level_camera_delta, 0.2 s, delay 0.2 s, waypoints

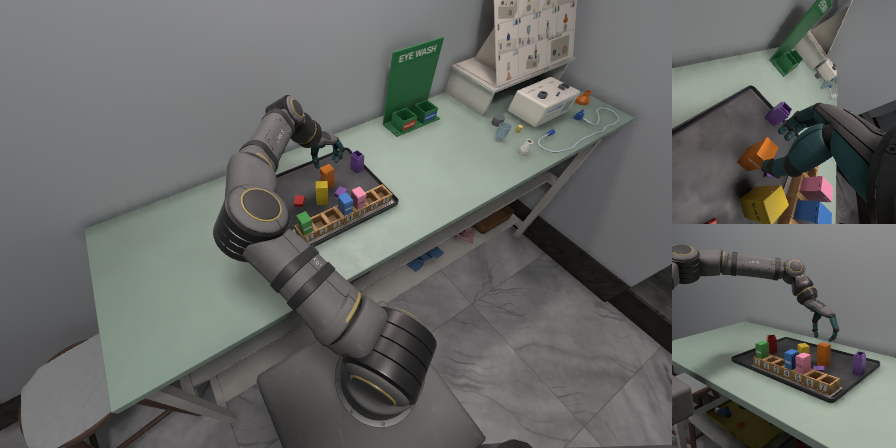R -26 566 641, 0 100 0, 84 0 55, 42, tips 13 12 105, 18 66 105, 4 66 105. Base. Camera 666, 0 80 60, 100 0 0

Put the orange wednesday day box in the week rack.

R501528501500500500501t500500500i500499500m500500501 B500500500
